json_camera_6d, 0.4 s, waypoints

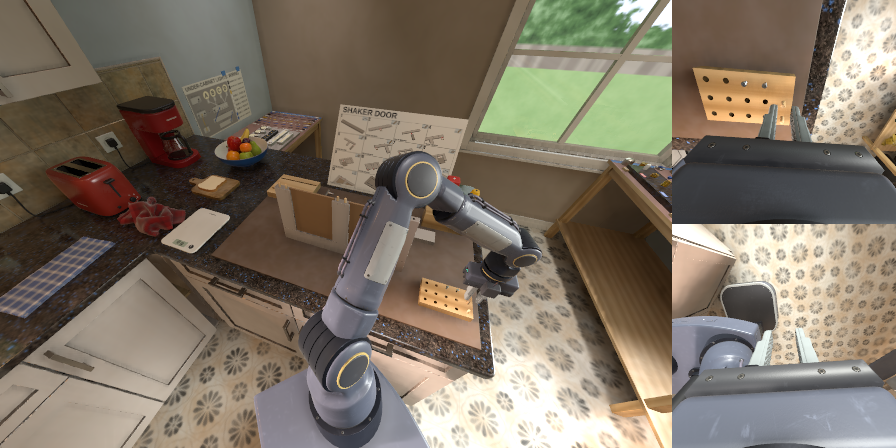R 348 533 127, -1 71 70, 42 64 -64, 32. L 398 211 649, 0 72 70, 94 25 -25, 18. Base. Head 65 45. Camera 1594, 0 -71 -70
{"right": {"position": [0.348, 0.533, 0.127], "rotation": [0.908, -0.290, 0.303, 0.419, 0.641, -0.643], "gripper": 0.032}, "left": {"position": [0.398, 0.211, 0.649], "rotation": [0.353, -0.653, 0.670, 0.935, 0.245, -0.254], "gripper": 0.018}, "base": [0.000, 0.000, 0.000], "head": [1.138, 0.781]}

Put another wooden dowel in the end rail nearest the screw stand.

{"right": {"position": [0.348, 0.533, 0.127], "rotation": [0.908, -0.291, 0.302, 0.419, 0.642, -0.642], "gripper": 0.031}, "left": {"position": [0.397, 0.228, 0.666], "rotation": [0.353, -0.659, 0.664, 0.935, 0.248, -0.251], "gripper": 0.018}, "base": [0.000, 0.000, 0.001], "head": [1.136, 0.781]}
